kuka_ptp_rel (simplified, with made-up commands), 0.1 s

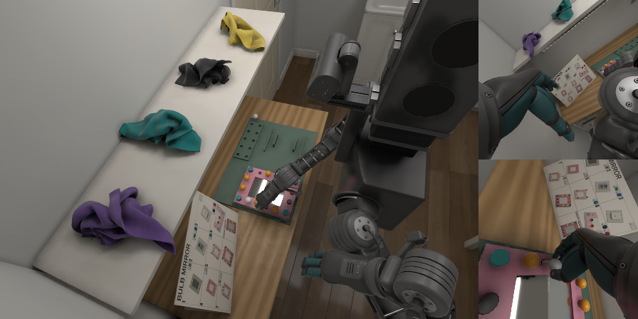R joints 10 14 -60 114 -1 -74 -1, 356 63 76, 23 -21 -95, 51 86 -6, 21, tips 15 27 124, 24 63 126, 6 62 126, -11 43 56. L joints 112 134 -24 138 142 -114 23, 72 374 574, 0 0 -100, -100 0 0, 96, tips 15 12 123, 21 -106 124, 4 -106 125, -13 -107 122. Torso joints 661. Base. Camera 159 537 1250, 28 -47 -84, -93 -36 -11

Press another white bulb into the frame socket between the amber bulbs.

R: PTP_REL {A1 -0.06, A2 -0.66, A3 -1.70, A4 -0.52, A5 -3.63, A6 -0.88, A7 0.39}
R: GRIP(5.7)
